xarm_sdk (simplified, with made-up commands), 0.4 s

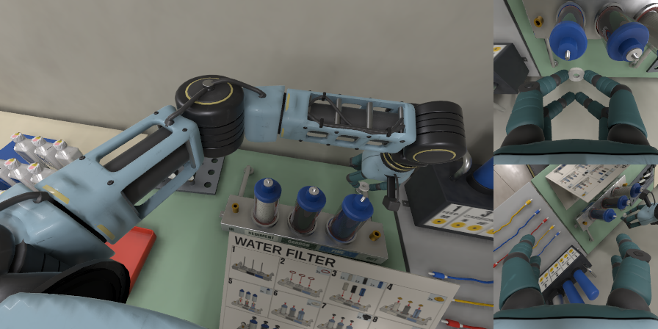R 375 -437 1254, 12 47 -88, 34 81 48, 112, tips 19 -66 131, 19 66 131, -19 66 131, -19 -66 131. L 521 -84 1089, 35 8 -93, -22 98 1, 18, tips 18 17 131, 19 -16 131, -19 -8 128, -19 6 128. Base. Head 25 50. Camera 124 28 1508, 58 27 -76, 42 -91 0
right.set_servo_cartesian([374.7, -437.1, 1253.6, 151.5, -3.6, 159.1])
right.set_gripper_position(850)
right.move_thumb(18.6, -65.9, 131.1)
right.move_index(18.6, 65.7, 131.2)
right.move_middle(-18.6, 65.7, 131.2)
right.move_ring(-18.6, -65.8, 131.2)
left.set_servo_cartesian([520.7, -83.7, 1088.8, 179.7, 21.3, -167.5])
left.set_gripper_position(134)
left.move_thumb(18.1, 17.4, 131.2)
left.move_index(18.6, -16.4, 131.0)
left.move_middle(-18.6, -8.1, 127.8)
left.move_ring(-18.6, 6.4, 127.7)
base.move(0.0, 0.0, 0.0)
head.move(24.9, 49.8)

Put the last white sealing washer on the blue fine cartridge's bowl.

right.set_servo_cartesian([374.7, -436.1, 1254.0, 151.5, -3.6, 159.1])
right.move_thumb(18.6, -65.8, 131.2)
right.move_ring(-18.6, -65.7, 131.2)
left.set_servo_cartesian([520.8, -98.8, 1089.1, 180.1, 21.5, -167.7])
left.set_gripper_position(22)
left.move_thumb(18.1, 11.6, 129.5)
left.move_index(18.6, -7.4, 127.5)
left.move_middle(-18.6, -8.8, 128.2)
left.move_ring(-18.6, 7.6, 128.1)
base.move(0.0, 0.1, 0.0)
head.move(24.8, 49.9)
